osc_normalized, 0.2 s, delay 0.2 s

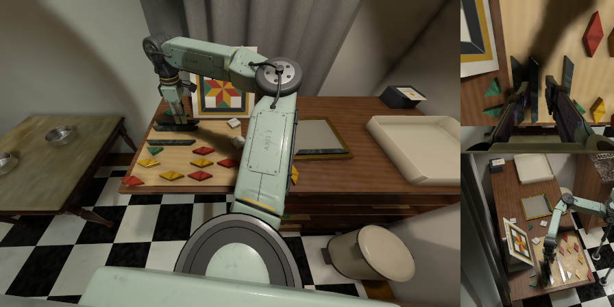R 723 259 893, 0 -1 -100, -100 -9 0, 30. Base. Camera 231 7 1302, 61 6 -79, 10 -100 0

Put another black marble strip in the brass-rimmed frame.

[0.003, 0.031, -0.062, 0.000, 0.000, 0.000, 0.50, 0.000, 0.000, 0.000]
